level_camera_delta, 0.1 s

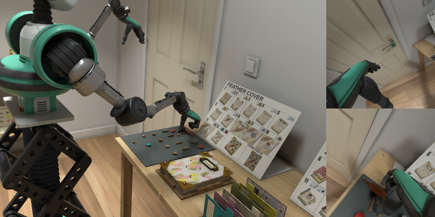R 169 646 1316, -2 100 0, 86 2 51, 20, tips 17 22 106, 17 71 107, 6 44 74, -10 40 66, -21 39 59. L -141 268 1569, 0 100 0, -81 0 -58, 96, tips 15 12 123, 21 -106 124, 4 -106 125, -13 -107 122, -28 -104 102. Base. Camera 651, 2 38 93, 100 -7 0

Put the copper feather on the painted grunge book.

R498500499500500500501t500500500i500500500m500500499r500501500l500500500 L500500500 B500500500
